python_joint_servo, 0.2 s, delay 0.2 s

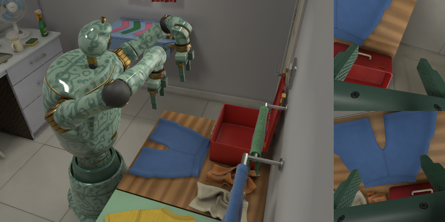R joints 137 6 -94 100 -91 103 -124, 398 41 259, 2 0 -100, -4 100 -1, 93. L joints 137 47 -93 108 -111 126 -159, 468 214 305, 8 0 -100, -5 100 0, 93. Torso joints 211. Base. Camera 823 -947 1026, -29 74 -61, 94 34 -4
right.servo_j([2.386, 0.110, -1.633, 1.737, -1.595, 1.803, -2.160])
right.gripper.move(0.093)
left.servo_j([2.392, 0.824, -1.618, 1.887, -1.931, 2.201, -2.777])
left.gripper.move(0.093)
torso.move(0.211)
base.move(0.000, 0.000, 0.000)

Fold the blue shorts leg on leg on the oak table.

right.servo_j([2.328, 0.095, -1.644, 1.838, -1.639, 1.724, -1.968])
right.gripper.move(0.087)
left.servo_j([2.287, 0.799, -1.647, 1.826, -1.993, 2.056, -2.813])
left.gripper.move(0.087)
